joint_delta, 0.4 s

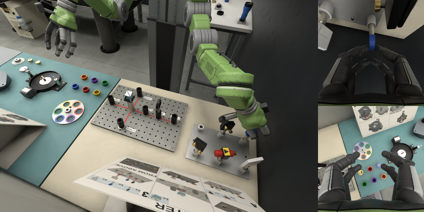R joints -7 -28 89 74 125 121 -116, 558 -196 241, 59 -16 -79, -26 -97 0, 50, tips 18 -33 147, 18 33 147, -18 33 147, -18 -33 147. L joints 27 21 44 42 98 122 121, 503 591 120, -21 61 -77, -94 -33 0, 6, tips 19 13 146, 18 -9 146, -18 -6 145, -18 4 146. Torso joints 726. Base. Camera 889 378 586, -56 -24 -79, -41 91 1

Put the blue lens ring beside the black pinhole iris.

R500499500501500500500501t500500500i500500500m500500500r500500500 L496500568494452568413494t500485493i500521489m500520489r500479488 B500500500
